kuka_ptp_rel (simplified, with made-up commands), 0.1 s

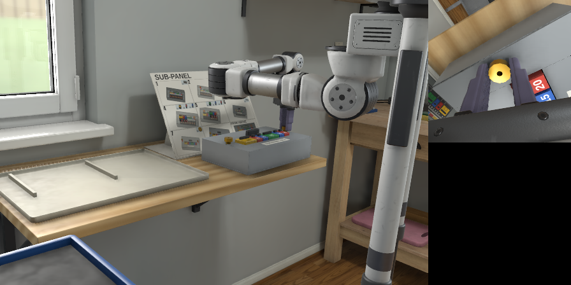R joints 6 90 84 101 89 96 18, 520 -426 94, 1 1 -100, -81 58 0, 24. Torso joints 637. Base. Camera 58 1036 407, 44 -87 -24, -89 -46 4

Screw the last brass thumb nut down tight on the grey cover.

PTP_REL {A1 0.06, A2 0.10, A3 0.10, A4 -0.06, A5 -0.06, A6 -0.14, A7 11.56}
GRIP(18.5)
